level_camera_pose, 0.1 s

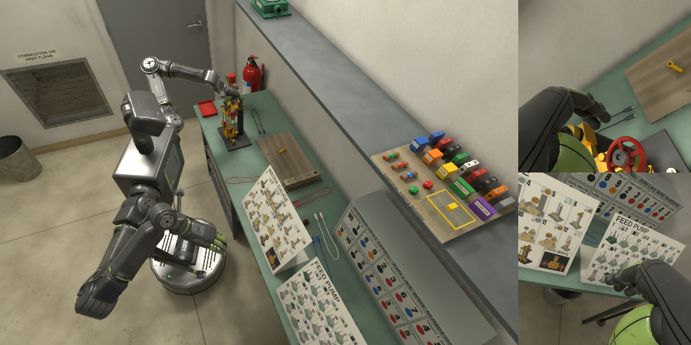R -142 908 378, -1 100 0, 100 0 -6, 96, tips 15 -12 123, 21 106 124, 4 106 125, -13 107 122, -28 104 102. L -101 975 1176, -1 100 0, -89 -1 -45, 66, tips 15 -6 125, 24 -87 126, 6 -87 125, -10 -40 66, -22 -40 59. Base. Camera 2114, 3 80 60, 100 -4 0
R464727345499600500600500494096t500500500i500500500m500500500r500500500l500500500 L475744544499600500411499455066t500500500i500500500m500500500r500500500l500500500 B500500500

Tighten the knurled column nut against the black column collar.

L475744544499600500411499455064t500497500i500503500m500503500l501501501
